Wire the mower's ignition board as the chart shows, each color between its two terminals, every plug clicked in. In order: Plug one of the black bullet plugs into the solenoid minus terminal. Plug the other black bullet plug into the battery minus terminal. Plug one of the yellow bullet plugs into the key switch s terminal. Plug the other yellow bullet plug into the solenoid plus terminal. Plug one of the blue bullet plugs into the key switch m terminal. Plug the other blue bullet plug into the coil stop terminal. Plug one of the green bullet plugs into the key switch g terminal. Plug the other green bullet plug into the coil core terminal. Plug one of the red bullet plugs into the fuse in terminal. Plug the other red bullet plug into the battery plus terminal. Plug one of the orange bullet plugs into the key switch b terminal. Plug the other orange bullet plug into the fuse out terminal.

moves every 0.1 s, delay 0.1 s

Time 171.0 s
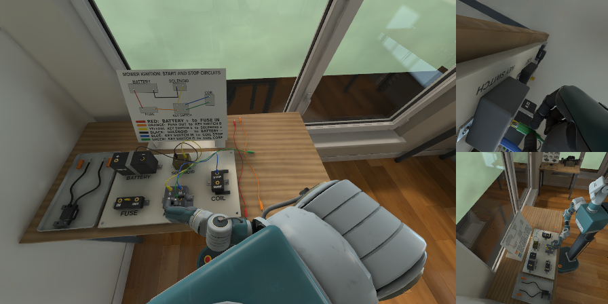C558 R453640290463529588409509459000t518536607i519556608m507545564r490543557l478542551e574628261 E471557

hold
hold
hold
hold
hold
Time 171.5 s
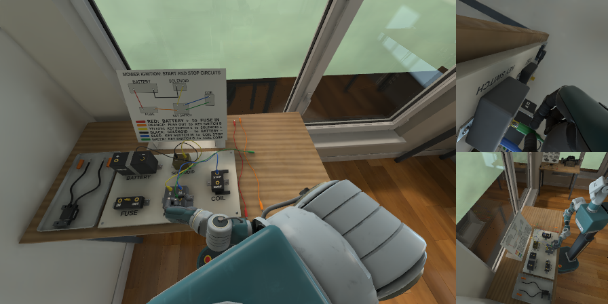C558 R453640290463529588409509459000t518536607i519556608m507545563r490543557l478542551e574628261 E471557

hold
hold
hold
hold
hold
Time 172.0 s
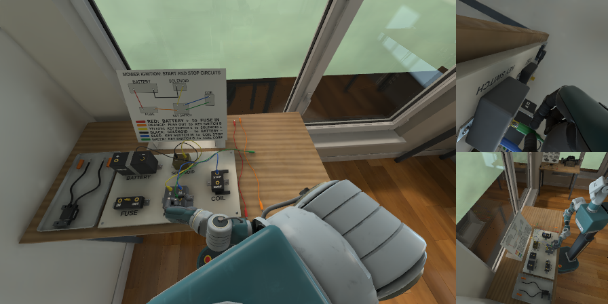C558 R453640290463529588409509459000t518536607i519556608m507545564r490543557l478542551e574628261 E471557

hold
hold
hold
hold
hold
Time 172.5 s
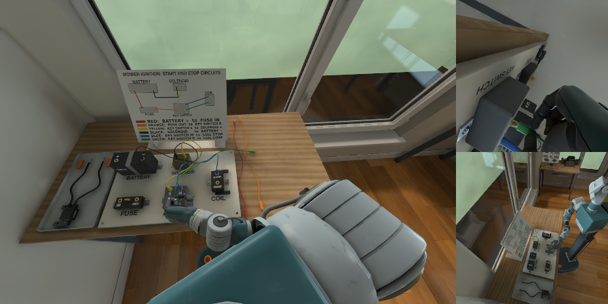C558 R453640290463529588409509459000t518536607i519556608m507545563r490543557l478542551e574628261 E471557

hold
hold
hold
hold
hold
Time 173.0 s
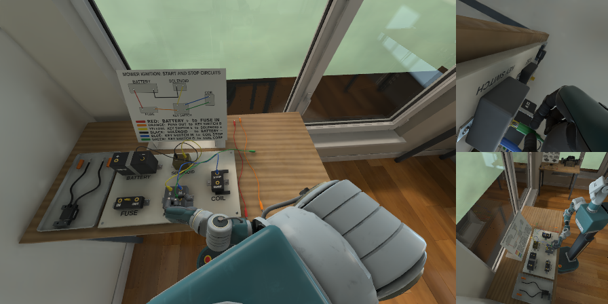C558 R453640290463529588409508459000t518536607i519556608m507545564r490543557l478542551e574628261 E471557

hold
hold
hold
hold
hold
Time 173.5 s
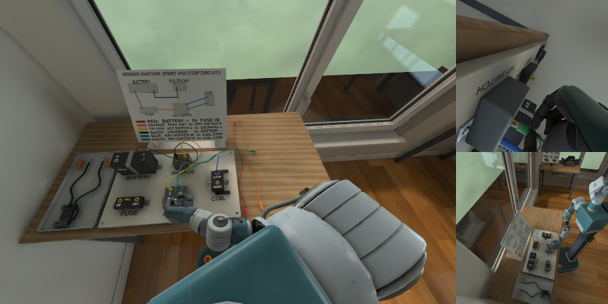C558 R453640290463529588409508459000t518536607i519556608m507545563r490543557l478542551e574628261 E471557

hold
hold
hold
hold
hold
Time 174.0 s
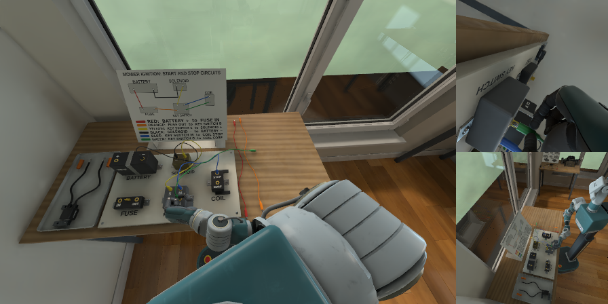C558 R453640290463529588409509459000t518536607i519556608m507545563r490543557l478542551e574628261 E471557

hold
hold
hold
hold
hold
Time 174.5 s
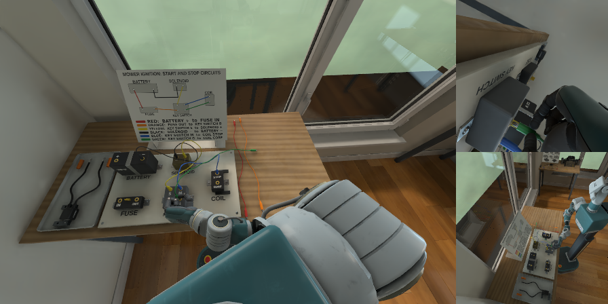C558 R453640290463529588409509459000t518536607i519556608m507545564r490543557l478542551e574628261 E471557

hold
hold
hold
hold
hold
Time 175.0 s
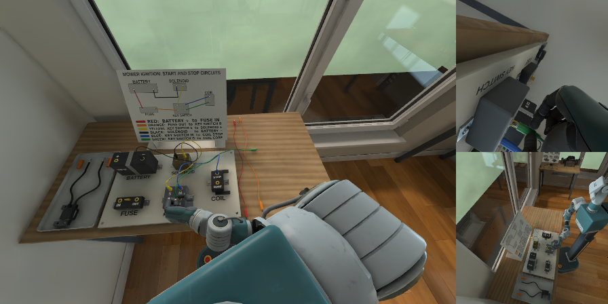C558 R453640290463529588409509459000t518536607i519556608m507545563r490543557l478542551e574628261 E471557

hold
hold
hold
hold
hold
